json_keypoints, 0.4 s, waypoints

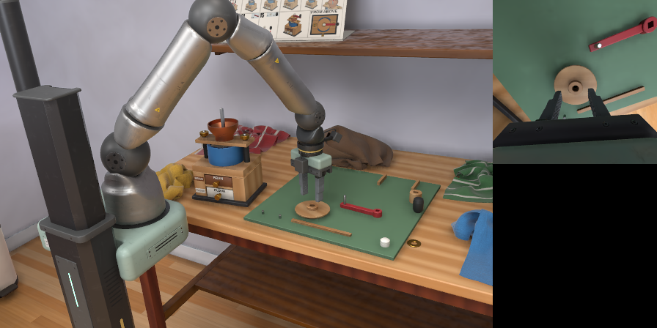R 366 -328 66, -1 1 -100, -36 -93 0, 47. Base. Camera -669 -827 649, 76 52 -39, 53 -84 -8
{"arm": {"points": [366.4, -328.5, 186.1, 378.0, -296.4, 66.2, 353.5, -359.2, 66.0]}, "base": [0.0, 0.0, 0.000]}

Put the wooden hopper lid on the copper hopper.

{"arm": {"points": [365.7, -327.8, 153.9, 378.2, -297.0, 33.7, 353.2, -359.7, 34.0]}}
